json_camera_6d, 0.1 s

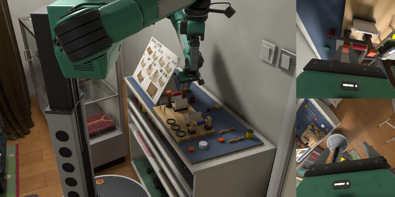R 140 -123 935, 2 87 49, -14 49 -86, 110. L 199 -58 1692, -14 61 78, -93 19 -32, 23. Base. Camera 911, -2 -87 -49
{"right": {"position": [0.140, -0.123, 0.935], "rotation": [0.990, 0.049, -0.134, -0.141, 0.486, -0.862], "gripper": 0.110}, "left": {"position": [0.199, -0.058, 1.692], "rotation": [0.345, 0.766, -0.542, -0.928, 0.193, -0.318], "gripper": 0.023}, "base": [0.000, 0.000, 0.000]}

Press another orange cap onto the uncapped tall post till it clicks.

{"right": {"position": [0.140, -0.123, 0.935], "rotation": [0.990, 0.048, -0.135, -0.141, 0.486, -0.863], "gripper": 0.110}, "left": {"position": [0.199, -0.056, 1.693], "rotation": [0.344, 0.767, -0.542, -0.928, 0.192, -0.318], "gripper": 0.034}, "base": [0.000, 0.000, 0.000]}
